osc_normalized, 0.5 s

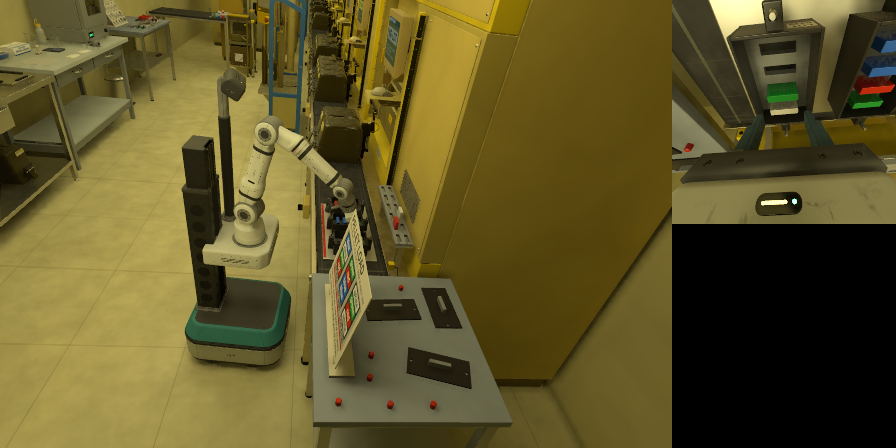R 549 -79 73, 37 5 -93, -10 99 1, 57. Base. Camera 417 -1481 1048, 2 83 -56, 99 4 10

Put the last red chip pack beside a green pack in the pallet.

[0.556, 0.130, 0.386, 0.000, 0.000, 0.000, -0.11, 0.000, 0.000, 0.000]
